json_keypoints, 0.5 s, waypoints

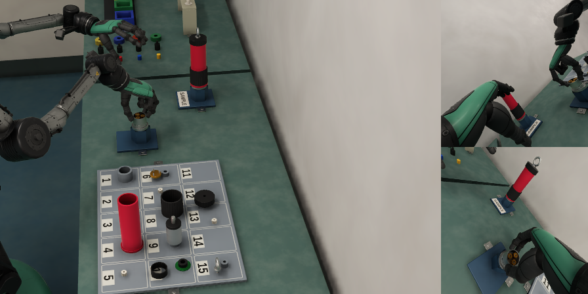R 546 -55 82, -1 -1 -100, 100 5 -1, 31, tips 15 22 124, 24 68 125, 6 70 125, -10 43 56, -22 42 51. L 620 166 154, 39 -60 -70, -39 59 -71, 96, tips 15 12 123, 21 -106 124, 4 -106 125, -12 -107 122, -28 -104 102. Base. Camera -124 -1665 1184, 41 71 -58, 86 -50 0
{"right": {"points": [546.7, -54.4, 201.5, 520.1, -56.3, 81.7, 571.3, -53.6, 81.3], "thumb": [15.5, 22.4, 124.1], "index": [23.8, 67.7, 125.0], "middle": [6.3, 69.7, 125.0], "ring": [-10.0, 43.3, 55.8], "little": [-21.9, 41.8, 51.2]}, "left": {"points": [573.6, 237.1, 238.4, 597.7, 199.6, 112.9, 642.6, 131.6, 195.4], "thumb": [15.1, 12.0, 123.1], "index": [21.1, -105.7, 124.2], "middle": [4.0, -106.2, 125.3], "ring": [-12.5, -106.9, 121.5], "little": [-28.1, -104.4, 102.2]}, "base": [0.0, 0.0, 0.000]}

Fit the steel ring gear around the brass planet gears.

{"right": {"points": [546.7, -54.7, 201.8, 518.9, -56.7, 82.0, 572.6, -53.9, 81.6], "thumb": [15.3, 20.9, 124.2], "index": [24.0, 69.5, 125.0], "middle": [6.3, 71.5, 125.0], "ring": [-10.1, 43.6, 55.6], "little": [-21.4, 41.5, 51.6]}, "left": {"points": [573.5, 237.1, 238.5, 597.6, 199.5, 112.9, 642.6, 131.5, 195.4]}, "base": [0.0, 0.1, 0.000]}
